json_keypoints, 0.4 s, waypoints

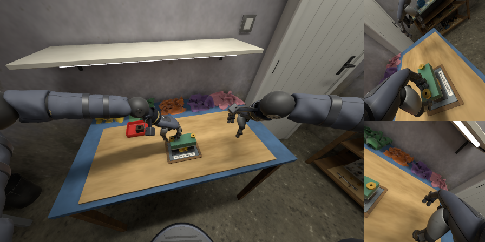R 491 -244 185, 0 1 -100, 100 0 0, 70, tips 15 4 124, 24 89 125, 6 89 125, -10 40 66, -21 39 60. L 492 34 121, 0 1 -100, -32 95 1, 29, tips 15 -25 124, 24 -68 125, 6 -68 125, -10 -42 63, -21 -39 57. Base. Head -2 43. Camera 133 -3 568, 73 -2 -69, -3 -100 0
{"right": {"points": [490.8, -244.5, 304.8, 446.1, -243.8, 184.6, 536.2, -243.7, 184.9], "thumb": [14.9, 3.9, 124.0], "index": [24.1, 89.2, 125.3], "middle": [6.3, 89.0, 125.2], "ring": [-9.8, 40.2, 65.9], "little": [-21.1, 39.0, 59.7]}, "left": {"points": [491.9, 33.1, 240.6, 484.0, 56.8, 120.7, 499.9, 10.7, 120.5], "thumb": [15.4, -24.6, 124.2], "index": [23.6, -68.4, 125.3], "middle": [5.8, -68.3, 125.4], "ring": [-9.9, -41.7, 63.0], "little": [-21.1, -38.6, 57.3]}, "base": [0.0, 0.0, 0.000], "head": [-0.034, 0.755]}

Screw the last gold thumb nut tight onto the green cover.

{"right": {"points": [490.8, -244.8, 304.9, 446.2, -244.2, 184.7, 536.4, -244.0, 185.1], "thumb": [14.8, 4.4, 123.8], "index": [24.0, 88.7, 125.2], "middle": [6.3, 89.2, 125.3], "ring": [-9.9, 40.2, 65.9], "little": [-21.6, 38.8, 59.7]}, "left": {"points": [490.6, 32.9, 240.6, 472.6, 50.2, 120.8, 507.9, 16.9, 120.5], "thumb": [15.6, -25.3, 124.2], "index": [23.6, -67.8, 125.3], "middle": [5.8, -68.4, 125.4], "ring": [-9.9, -40.8, 64.7], "little": [-20.5, -38.7, 58.6]}}
